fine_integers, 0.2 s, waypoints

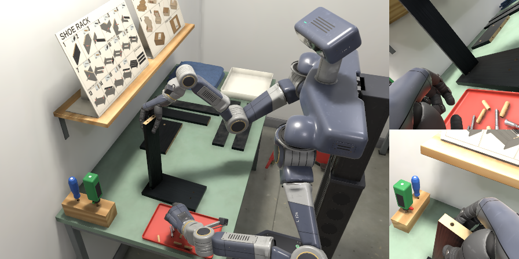R 591 116 320, -3 41 -91, 100 3 -2, 15, tips 15 35 125, 21 67 126, 4 63 126, -13 58 121, -28 57 110. L 428 288 69, 37 -30 -88, -67 57 -48, 7, tips 18 -31 106, 18 -63 108, 6 -44 74, -10 -40 66, -21 -39 60. Base. Camera 131 1002 1093, 24 -75 -62, -95 -31 0
59053,11635,31975,-19520,-20067,-3969,1457,1505,3527,12498,2105,6709,12598,376,6258,12560,-1289,5844,12128,-2774,5660,10952,42766,28826,6908,-11974,25840,-6540,697,1794,-3132,10584,1795,-6292,10796,608,-4366,7435,-972,-4018,6574,-2098,-3911,5991,0,0,0

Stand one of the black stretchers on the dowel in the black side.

59063,11631,31955,-19521,-20062,-3968,0,1905,6827,10798,2005,4609,11898,476,5158,12160,-1289,5792,12126,-2771,6021,10952,42783,28829,6898,-11975,25843,-6532,727,1795,-3124,10585,1810,-6299,10832,600,-4311,7394,-978,-4010,6540,-2070,-3915,5996,-6,3,4
